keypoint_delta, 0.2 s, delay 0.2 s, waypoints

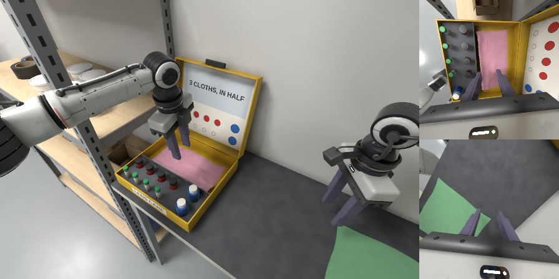R 303 457 260, 0 100 -1, 6 1 100, 50. L -85 425 441, 5 99 13, 44 -14 89, 43. Base. Head 3 41. Camera 549, 0 66 75, 100 0 0

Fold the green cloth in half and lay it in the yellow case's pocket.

R499500500499500501501499501 L574499446482505492498496475 B500500500 E500500
